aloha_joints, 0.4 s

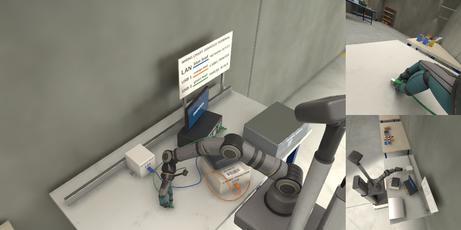R joints -24 58 2 67 50 70 -89, 428 332 15, -39 5 -92, -10 99 10, 5, tips 13 29 105, 19 46 106, 3 48 105. Torso joints 554. Base. Camera -192 847 1219, 57 -52 -64, -70 -71 -4
[-0.419, 1.017, 0.031, 1.170, 0.873, 1.221, -1.550, 0.06, 0.013, 0.029, 0.105, 0.019, 0.046, 0.106, 0.003, 0.048, 0.105, 0.554, 0.000, 0.000, 0.000]

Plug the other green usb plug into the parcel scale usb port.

[-0.387, 0.969, 0.030, 1.198, 0.891, 1.261, -1.494, 0.00, 0.015, 0.051, 0.096, 0.017, 0.031, 0.100, 0.004, 0.042, 0.103, 0.554, 0.000, 0.000, 0.000]
